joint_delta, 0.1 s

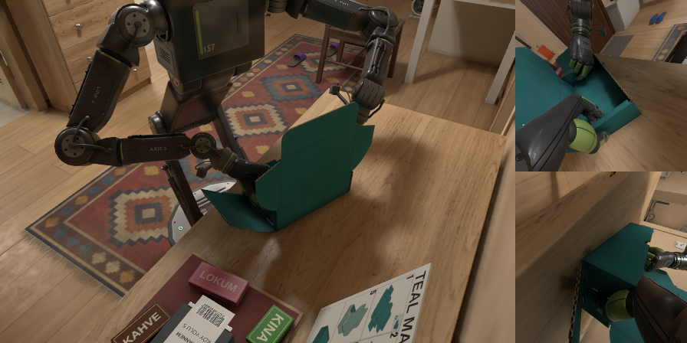R joints 24 47 -64 121 -1 -38 -34, 456 -103 36, 88 -9 -46, -1 97 -23, 0, tips 16 41 123, 19 54 125, 8 51 124, -10 43 56, -22 42 51. L joints 68 46 -88 99 94 -54 -46, 438 123 43, 1 9 -100, 3 100 9, 4, tips 15 -37 124, 23 -55 124, 5 -55 123, -10 -44 56, -22 -42 52. Torso joints 401. Base. Camera 1005 -491 752, -62 41 -67, 57 82 -3

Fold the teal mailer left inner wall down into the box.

R466490515480437524513500t503530484i501484493m497488493r500500499l500500500 L453526540480578532403496t504470485i497513494m500511494r500501500l500500500 B500500500
